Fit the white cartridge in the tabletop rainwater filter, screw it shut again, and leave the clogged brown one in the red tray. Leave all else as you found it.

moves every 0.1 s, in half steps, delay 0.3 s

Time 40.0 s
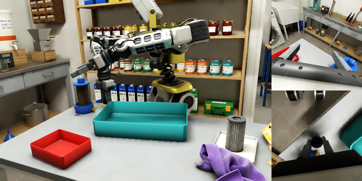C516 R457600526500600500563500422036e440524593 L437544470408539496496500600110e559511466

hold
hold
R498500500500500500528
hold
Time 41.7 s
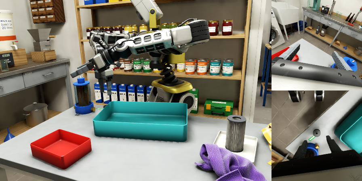C516 R457582526500600500563500422064e440516595 L437544470408539496496500600110e559511466

R450424494
R424448491
R405474491
R402496490
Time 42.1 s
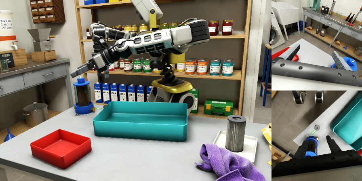C516 R455560526500600500563500422064e441504597 L437544470408539496496500600110e559511466

R416520491
R436538492
R464552495
R488554497
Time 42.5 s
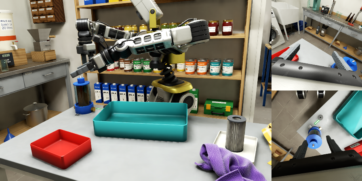C516 R436553524501600500563500422064e442505595 L437544470408539496496500600110e559511466

R500544500
R500532500
R500518500
R500506500
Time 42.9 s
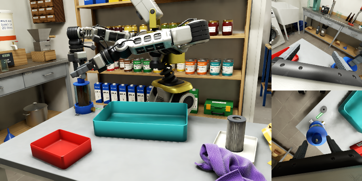C516 R428563523501600500563500422064e442511593 L437544470408539496496500600110e559511466

hold
R500498500500500500460
R500500500500500500460
R500500500500500500460
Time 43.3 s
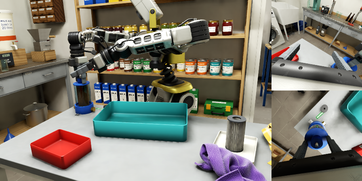C516 R428567523500600500563500422064e441513594 L437544470408539496496500600110e559511466

R500500500500500500466
hold
hold
R500488500
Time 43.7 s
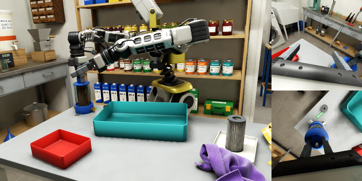C516 R427567523500600500563500422034e441513594 L437544470408539496496500600110e559511466

R500476500
R500462500
R500454500
R500438500
R500426500
R500412500
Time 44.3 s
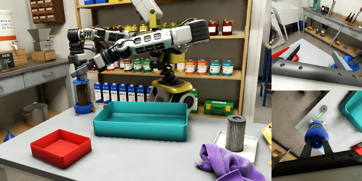C516 R427562523500600500563500422034e442511594 L437544470408539496496500600110e559511466

R500402498 L500502502
R500396500 L500506515500498500500
R499402506 L502514532500496500500
R488422532 L503526554500494500500
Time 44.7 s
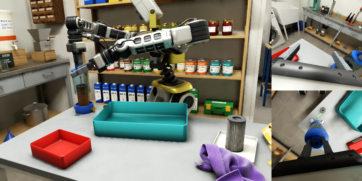C516 R427547523500600500563500422034e446504592 L437544470408539496496500600110e559511466

R477444560 L502536575500492500500
R464470584 L498540588500490500500
R464490592 L499540593500488500500
R463500596e449490605 L501540593500488500500
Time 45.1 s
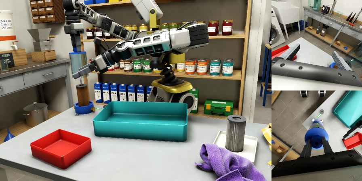C516 R427527525500600500563500422034e453496588 L438547477408539494493500600110e558514465

R464500594 L504542592500488500500
R464500592 L504542592500490500500
R466498584 L502542591500490500500
R476498564 L500542589500488500500
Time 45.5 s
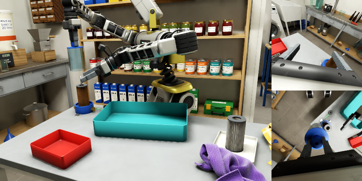C516 R419523545500600500563500422034e440492609 L438556496409539486485500599110e546520464

R485498542 L502540583500490500500e399530542
R493500519 L503530561500492500500e425522537
L503518538e454516528
L501510519500498500500
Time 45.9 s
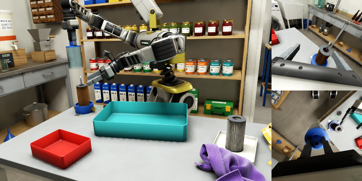C516 R412523562500600500563500422034e435493626 L438565517411539478476500597110e525526469

hold
L500500500
hold
hold
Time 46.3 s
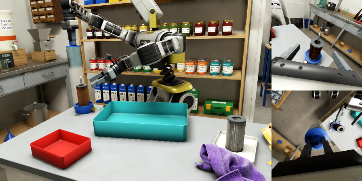C516 R411523565500600500563500422034e435493628 L439570526411539475473500596110e513530475

R500498500
L494504499500500500492
L483512494
L466522489500500500488
L448534485
